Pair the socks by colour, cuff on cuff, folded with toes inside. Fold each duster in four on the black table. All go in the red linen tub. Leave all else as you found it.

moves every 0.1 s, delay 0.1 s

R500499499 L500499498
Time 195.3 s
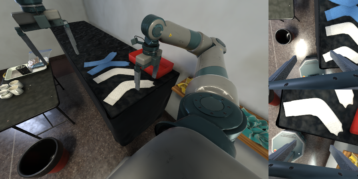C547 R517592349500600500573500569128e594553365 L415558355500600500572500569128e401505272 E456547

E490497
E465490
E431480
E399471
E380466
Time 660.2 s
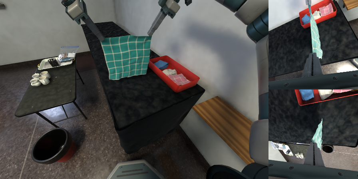C546 R521545404453587515511522403001e602515328 L459545386536587533532522408002e378504301 E494546

R502506529502497500500 L501505522502494501500
R502505525502497500500 L501505519502494501500
R502506520503497500500 L501505514502494500500
R502506516503497500500 L500506511502494500500
R501507511503497500500 L499507508502494500500
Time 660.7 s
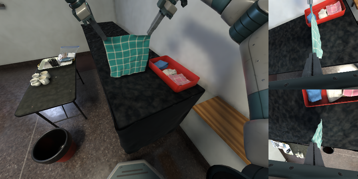C546 R522548415451586514515524404001e593517333 L460548394533587538538525411002e383504304 E494546

R501507507502497500500 L499507505502495501500
R501509503 L499509502
R502511500501499499500 L499511499
R502515497 L500515496
R503518495 L500518494
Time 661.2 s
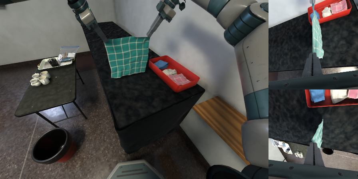C546 R522552417451586514518526405001e591519335 L460552396530586541542526413002e383505305 E494546

R503520493 L501520492
R504521491 L501521491e494508500
R504522489 L502522489e494506499
R505522487 L502522486
R506522483 L504522482
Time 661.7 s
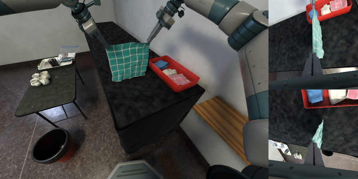C546 R523559415451586515518526405001e597523334 L460559394530586541542527413002e381508305 E494546

R508522479 L505522478
R509522475 L507523474
R511522472 L507523471
R511523470 L508523469
R511523469 L509522468e493502495
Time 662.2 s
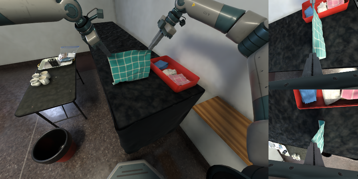C546 R526569407451586515518527405001e607528330 L463569386530586542543527414002e377510304 E494546

R511523469 L509522468e495501496
R511523470 L509522469e496501497
R511522471 L508523470e497502499
R510523471499499498500 L508523471498500501500
R510522471 L507524470
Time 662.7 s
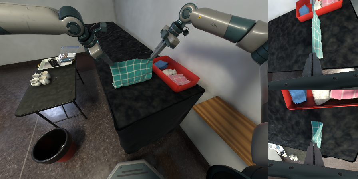C546 R529578396451586515518527405001e618533325 L467578375530586542543527414002e375510302 E494546

R510523471499499497500e517505488 L508523470497501501500
R510523471 L508523470
R510523471499499497500 L508523470497501501500
R510522471499499497500 L508522470497501502500
R510522471498499497500 L508522471
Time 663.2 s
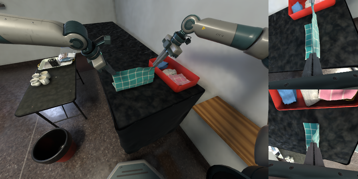C546 R533586387453587514520526405001e626535319 L470586366530587539542525413002e375512303 E494546

R510521472 L507521472497500502500e506501506
R509520474499499497500 L507521473e506502506
R509519475498499497500 L506519473497501501500e505503505
R508517476 L506518474497501500500e503505505
R508516477497499498500 L506517475497501500500
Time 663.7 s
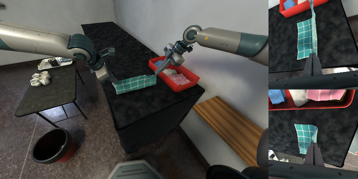C546 R536595376456589511522523405001e631538315 L474595355528589536540523411002e377513305 E494546

R508516477 L506516476497501500500
R508515478497499499500 L505516477497501500500
R508515478497498498500 L505515477497502500500
R508514478498496497500 L505515477497504501500
R507514478499493495500 L505515477497508503500
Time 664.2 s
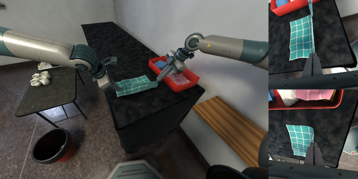C546 R539602368457590507524519405001e635541312 L476602347529590532539520410002e377515307 E494546

R508514478501490494500 L505515477497510504500
R508515477501489494500 L504515477497511505500
R509515478501488494500 L504515476496511506500
R508514478501488494500 L504515476496512506500
R509514478501488493500e501499499 L505514476496512506500
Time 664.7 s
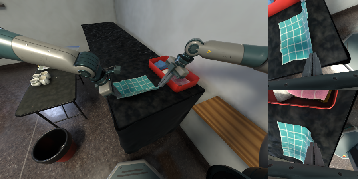C546 R542608361462592502537518409001e637543310 L479608340529592525526518405002e380517309 E494546

R508513478501488493500 L504514477497512506500e514499509
R508513479501489493500 L504513477497512506500
R508512480501489493500 L504512478497512506500
R508512481501490494500 L503512479497511506500
R508511481501490494500 L503511479497509505500
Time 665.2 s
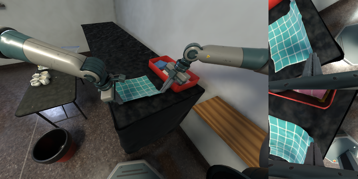C546 R544613353469595498552515416001e637543310 L481613332525595517509516402002e385517313 E494546

R507510481501491495500 L503511480498508505500
R507509482502492495500 L503510480498508505500
R506509482502492495500 L503510480498508505500
R507509483501492495500 L503509481498508505500
R506509483501492495500 L502509482498508504500
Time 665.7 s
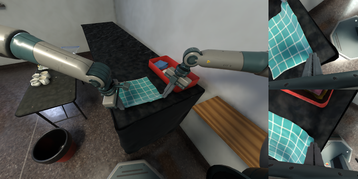C546 R547617347475597497563514423001e638544309 L483617325521597513497513401002e391518317 E494546

R506508484501493495500 L502509482498508504500
R506508484501493495500 L502509483498508504500
R505507485502493495500 L502508483498508505500
R504504489 L501505487
R503502493501497497500
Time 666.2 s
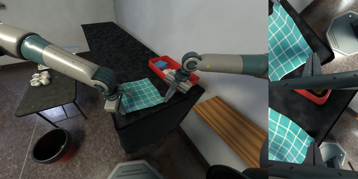C546 R548621341480598496571511430001e638545309 L485621320518598509486511402002e396519320 E494546

hold
hold
hold
R501491503499503501500 L498492500500496498500
R500484508498506502500 L499485503500492496500e490492492
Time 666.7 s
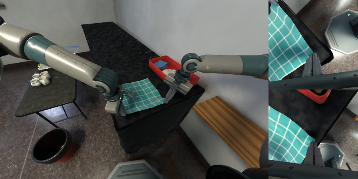C546 R549622340482598496572510431001e638545309 L486622319517598508485511402002e398519320 E494546

R500478513497508504500 L499479506500488495500
R499475515497509505500 L498476508500487494500
R499476517496510505500e500493499 L497476510500486494500
R498476518496510505500e499491500 L497476512500486493500
R496477519496510505500 L496478513500486493500
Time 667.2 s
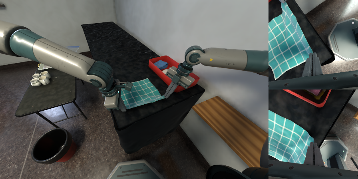C546 R549614345475597493564511424001e639543308 L486614323523597512500512401002e393516317 E494546

R495477519497510505500 L495478513500486493500
R495477519497510504500 L494478514500488494500
R494478519497510503500 L493478515500489495500
R493477520496509502500 L491478517499490496500
R492477522496509502500 L490478519499491496500
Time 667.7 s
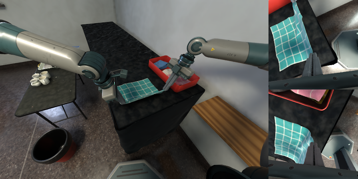C546 R547606353468594492553511416001e638540309 L485606329529594516518511402002e386514312 E494546

R491477523496509502500 L489478521498491496500
R491478523497509501500 L488479522498491496500
R490480524497509501500 L487481523498491496500e486498489
R490482524497509501500 L486483524499491496500
R489486525496509501500 L486486524499492496500
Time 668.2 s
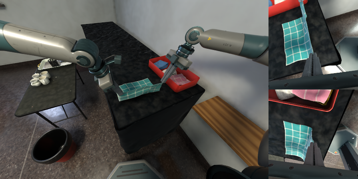C546 R544599361465593491544508410001e633538313 L482599337532593517529508405002e380513308 E494546

R489490525496508501500 L487489524498492497500
R489493525 L487493524498495497500
R490496525497503499500 L487496524497497498500
R490497525497501499500e473496521 L487498524496500498500
R490498524497500498500 L488499523
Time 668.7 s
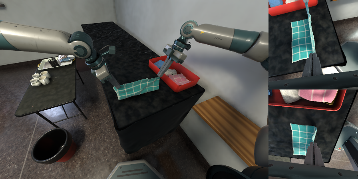C546 R540595371462592489536504407001e627537319 L478595347535592518537504407002e376515306 E494546

R493499518498499498500 L491499517497501499500
L494499509
hold
hold
R501498499 L498498498
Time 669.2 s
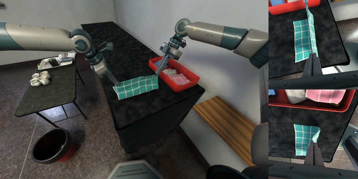C546 R537595378463592486537500407001e620536324 L475595353537592514536500407002e375519306 E494546

hold
hold
hold
R500499500500501499500 L498500499500499501500
R497505506500504498500 L495505504499496501500
R494511512499507497500 L492511510497493501500
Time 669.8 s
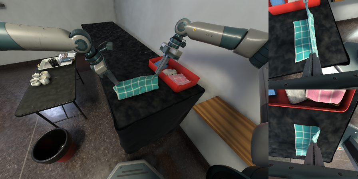C546 R537595378463592486537500407001e619536325 L475595354537592514536500407002e375519306 E494546

R492516517498509496500 L489516515496490502500e505504506
R491518520498510496500 L488518517496488502500
R490519519499510496500 L489519516496488502500
R491518518499511496500 L490518515496488502500
R492518517499512494500 L490518514495488503500
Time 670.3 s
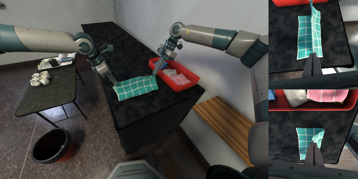C546 R534600383465593487528497404001e614537328 L472600359534593515545497411002e377520308 E494546

R493517516498512493500 L490517514494487503500
R494517515498512492500 L491517513494487503500
R495517514498512492500 L492517512493487504500
R496516513498513492500 L493517511493488504500
R496516512498513492500 L493516511493488504500
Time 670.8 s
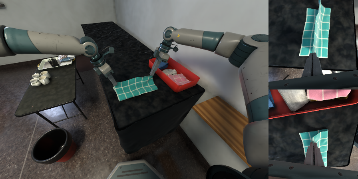C546 R531608390471595489512492401001e606539333 L469608365529595513561492421002e381523312 E494546

R496516512498513492500 L493516511493488504500e516505512
R496516512498512492500 L493516511493487504500e517505512
R496517512498513492500 L493516511493487504500e518507513
R496517512497513491500 L493517511492486504500e518509513
R495516513497514491500 L493517512492486504500e520510514
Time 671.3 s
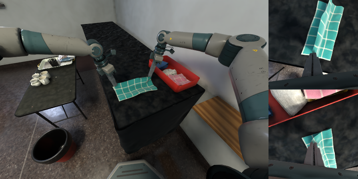C546 R529614395477597489496488401001e598540337 L467614370523597508572489431002e387525316 E494546

R495516513497513490500 L493517512491486504500
R495516512497514490500 L493516511491486504500
R496515511497513490500 L493515510491487504500
R497515510498512491500 L494515509493488504500
R497514508499510493500 L495513508494490503500
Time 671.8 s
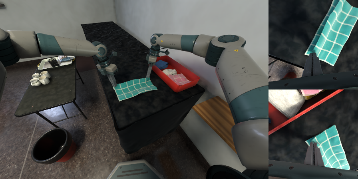C546 R527621400487598487475485404001e586542341 L465621376517598500584485448002e393528321 E494546

R498513507499509494500 L495513506495491503500
R498511506499508495500 L495511505496492503500
R499507504 L497508503
hold
R501501500
